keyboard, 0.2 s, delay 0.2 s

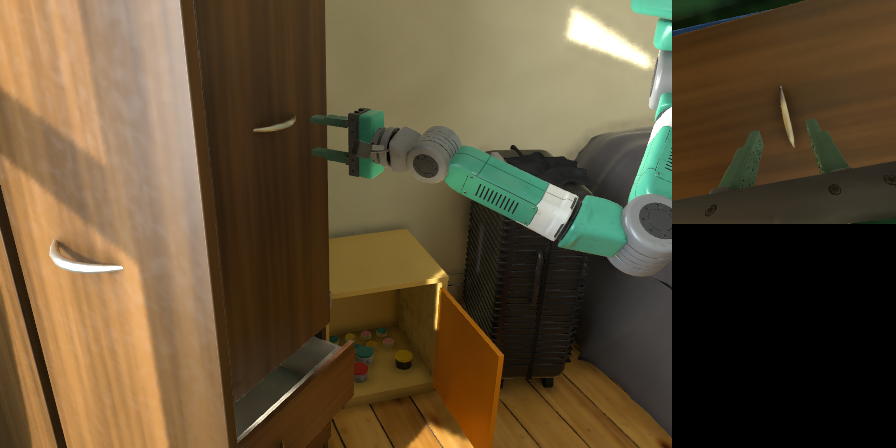R -33 332 1088, -86 1 51, -1 -100 0, 50. Base. Camera 1333, 0 42 91, 100 1 0

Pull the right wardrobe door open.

> a21 w20
